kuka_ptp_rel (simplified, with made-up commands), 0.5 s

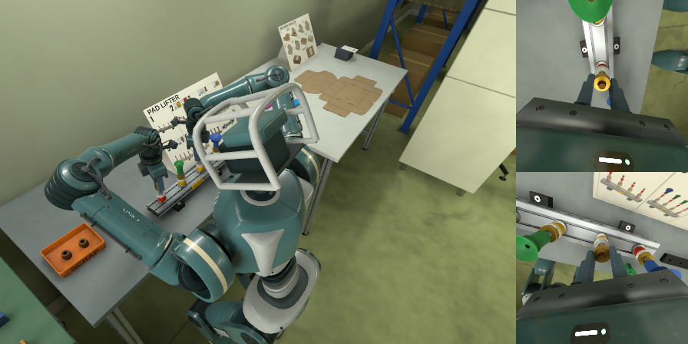R joints -52 143 58 109 -63 75 -151, 423 -157 959, 0 0 -100, 51 -86 0, 27. L joints 128 16 -121 101 -55 69 140, 418 42 958, 0 0 -100, -95 30 0, 27. Torso joints 310. Base. Camera -224 419 1734, 38 -60 -71, -80 -59 7

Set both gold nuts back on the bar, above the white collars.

R: PTP_REL {A1 -2.52, A2 0.03, A3 -0.78, A4 0.67, A5 -2.55, A6 -2.19, A7 0.96}
R: GRIP(0.0)
L: PTP_REL {A1 -1.92, A2 -0.71, A3 -1.38, A4 0.58, A5 -1.84, A6 -2.52, A7 0.91}
L: GRIP(0.1)
SET_torso({t1 -1.1})
